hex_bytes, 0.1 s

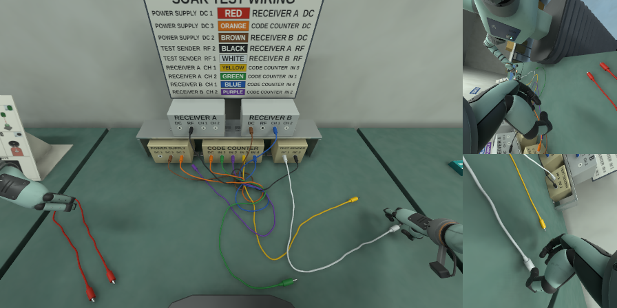R 493 532 202, 32 94 13, -38 0 93, 14, tips 14 21 91, 15 58 92, 5 36 62. L -352 353 184, 12 94 32, -94 0 34, 8, tips 15 -25 90, 14 -55 92, 5 -36 62. Base. Head 0 39. Camera 553, 0 73 68, 100 0 0

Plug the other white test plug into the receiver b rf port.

8227FF843800800800D29800800800800800800800800800800800800800800800E47800800800800800800800800800800800800800800
